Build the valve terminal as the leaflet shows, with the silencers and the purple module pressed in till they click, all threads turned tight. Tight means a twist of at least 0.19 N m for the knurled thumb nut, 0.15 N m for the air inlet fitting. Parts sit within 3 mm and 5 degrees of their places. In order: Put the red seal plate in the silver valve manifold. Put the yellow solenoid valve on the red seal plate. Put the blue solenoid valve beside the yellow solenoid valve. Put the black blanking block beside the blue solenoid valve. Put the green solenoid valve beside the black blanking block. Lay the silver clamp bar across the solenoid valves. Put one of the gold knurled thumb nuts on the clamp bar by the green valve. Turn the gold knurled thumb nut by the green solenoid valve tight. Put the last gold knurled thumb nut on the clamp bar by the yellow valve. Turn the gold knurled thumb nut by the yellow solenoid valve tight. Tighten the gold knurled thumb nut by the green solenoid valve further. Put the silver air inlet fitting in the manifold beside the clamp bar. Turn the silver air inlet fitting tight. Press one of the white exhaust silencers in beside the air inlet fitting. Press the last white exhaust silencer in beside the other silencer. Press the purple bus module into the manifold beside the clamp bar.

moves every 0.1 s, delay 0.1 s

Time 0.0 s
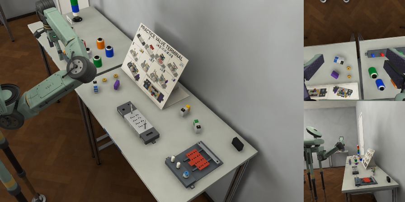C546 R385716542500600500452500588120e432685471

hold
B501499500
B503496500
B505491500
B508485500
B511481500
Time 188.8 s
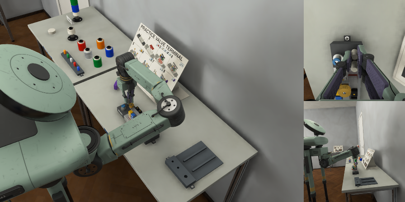C546 R473761505500600500582500557013e522700429

R500508500
R500509500
R500509500
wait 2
R500505500
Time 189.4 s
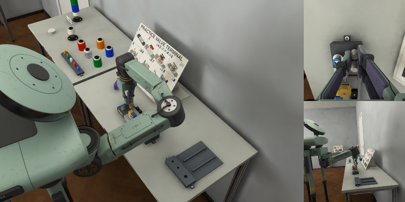C546 R473761505500600501582500557013e522700429

R500501500
R500499500
R500498500
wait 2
R500500500
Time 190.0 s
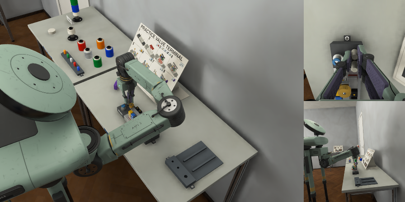C546 R473761505500600500582500557013e522700428

hold
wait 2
R500500500500500500510
R500500500500500500509
hold
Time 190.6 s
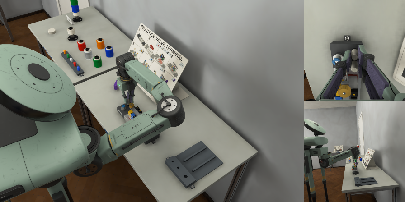C546 R473761505500600500582500557016e522700428

hold
hold
hold
R499486502500499500500
R496473507500497500540
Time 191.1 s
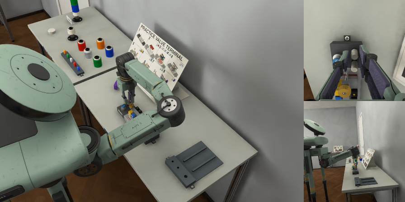C546 R473761505500600500582500557022e522700428

R488470523500491500540
R481477539500483500540
R476486549500475500536
R474494551500470499500
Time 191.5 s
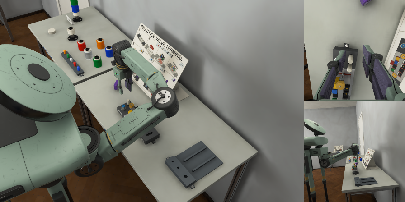C546 R468750516500600500571500571042e516696437

R474500552500469499500
R474505552501471500500
R479515543501478500500
R485524530501486500500
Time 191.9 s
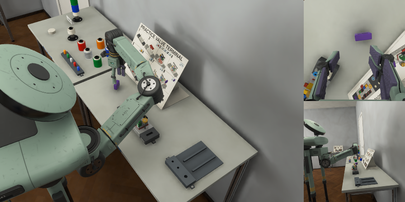C546 R457750538500600499536501593065e502700457

R492526516
R498523506
R501515501
hold
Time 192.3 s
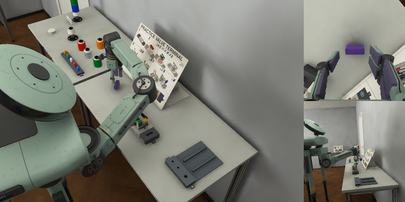C546 R454760543500600499528501596065e496706464

hold
hold
R500505500500499500500
R499511500
R499515500
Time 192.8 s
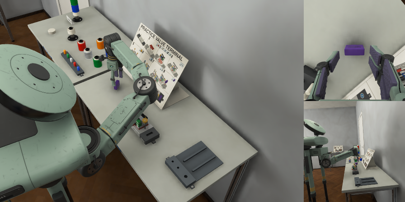C546 R455761544500600500527500596065e497707464

R500514500500500500489
R500511500
R500508500
R500504500
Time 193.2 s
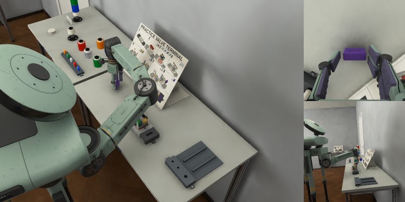C546 R454766544500600500527500596057e498710464

hold
hold
R500500500500500500482
hold
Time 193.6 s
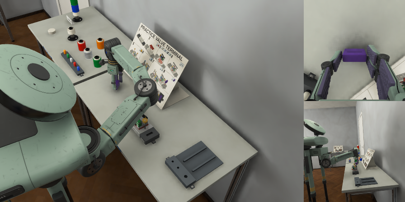C546 R454767544500600500527500596054e498710464

hold
hold
hold
hold
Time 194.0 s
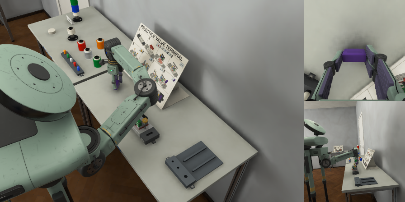C546 R454767544500600500527500596047e498710464

hold
hold
R501485499
R502468496
R507452487501502500500
